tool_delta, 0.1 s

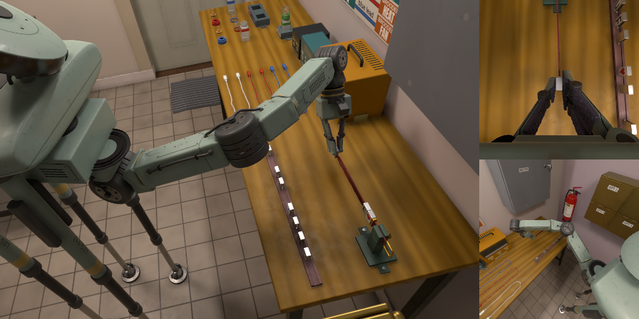R 210 726 672, 8 89 -46, -99 0 -17, 10. Base. Camera 1662, -7 75 66, 100 9 0

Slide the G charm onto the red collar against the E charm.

R511499506500500500490
